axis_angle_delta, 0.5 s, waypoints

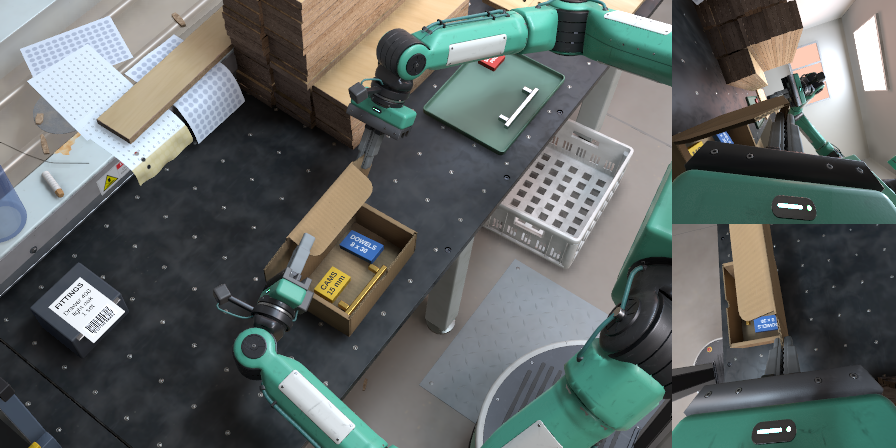R 623 23 1024, 5 55 -83, 99 -11 -1, 2. L 618 236 1046, 14 -98 12, -46 4 89, 2. Base. Camera 168 876 2308, 28 -46 -84, -87 -50 -2

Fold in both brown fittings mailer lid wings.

right position: 0.0 0.0 0.0; rotation: 0.23 0.96 -0.13 0.5; gripper: 0.0
left position: 0.2 -0.1 -0.8; rotation: -0.08 -1.00 -0.02 7.5; gripper: 0.0
base: 0.0 0.0 0.0
